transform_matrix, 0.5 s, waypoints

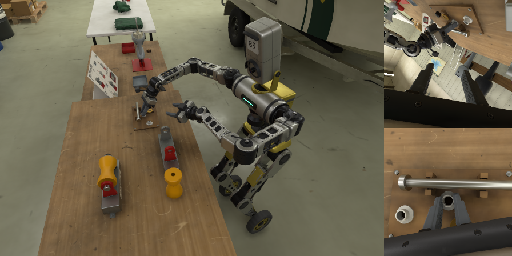R 523 -453 30, 48 -1 -88, -2 -100 0, 20. L 439 -201 193, 39 -88 -29, 83 47 -31, 52. Base. Camera 845 754 961, -36 -66 -65, -88 48 1
right matrix: 0.875 -0.022 0.483 0.523 -0.020 -1.000 -0.009 -0.453 0.483 -0.002 -0.875 0.030; gripper: 0.020
left matrix: -0.409 0.827 0.386 0.439 0.118 0.467 -0.877 -0.201 -0.905 -0.313 -0.288 0.193; gripper: 0.052
base: 0.000 0.000 0.000

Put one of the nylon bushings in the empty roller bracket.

right matrix: 0.931 0.286 0.228 0.487 0.230 -0.942 0.243 -0.322 0.285 -0.174 -0.943 0.150; gripper: 0.000
left matrix: -0.409 0.827 0.385 0.438 0.118 0.467 -0.876 -0.201 -0.905 -0.313 -0.288 0.193
